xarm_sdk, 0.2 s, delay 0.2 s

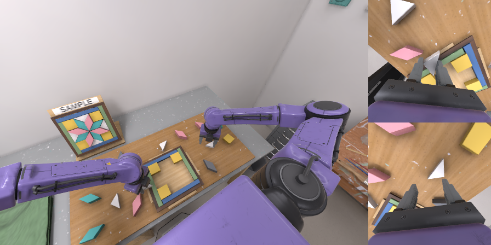R 376 -360 75, 0 0 -100, -71 -70 0, 63. L 354 17 77, 0 1 -100, 64 -77 -1, 33. Base. Camera 115 -42 719, 53 -34 -77, -54 -84 0
right.set_servo_cartesian([375.7, -360.3, 75.1, -179.7, -0.1, -45.4])
right.set_gripper_position(569)
left.set_servo_cartesian([353.5, 17.3, 77.4, -179.6, -0.1, 40.0])
left.set_gripper_position(298)
base.move(0.0, 0.0, 0.0)

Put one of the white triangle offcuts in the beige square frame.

right.set_servo_cartesian([358.8, -447.1, 73.6, -180.0, -0.2, -64.8])
left.set_servo_cartesian([383.6, -49.1, 78.4, -180.1, 0.1, 60.2])
left.set_gripper_position(0)
base.move(0.2, 0.0, 0.0)
